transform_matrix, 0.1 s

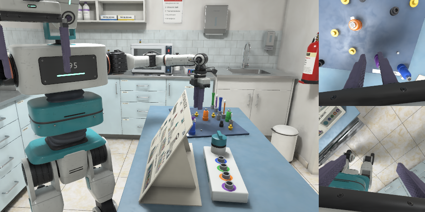R 345 -140 405, 0 0 -100, 0 -100 0, 128. L 187 656 116, 0 -1 -100, 97 -24 1, 30. Base. Camera 1002 -264 495, -75 59 -30, 62 79 1
right matrix: 1.000 0.000 0.001 0.345 0.000 -1.000 0.000 -0.140 0.001 0.000 -1.000 0.405; gripper: 0.128
left matrix: 0.237 0.971 0.004 0.187 0.971 -0.237 -0.009 0.656 -0.008 0.006 -1.000 0.116; gripper: 0.030
base: 0.000 0.000 0.000

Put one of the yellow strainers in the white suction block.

right matrix: 1.000 0.000 0.000 0.345 0.000 -1.000 0.000 -0.140 0.000 0.000 -1.000 0.405
left matrix: 0.091 0.996 0.003 0.151 0.996 -0.091 0.000 0.693 0.000 0.003 -1.000 0.106
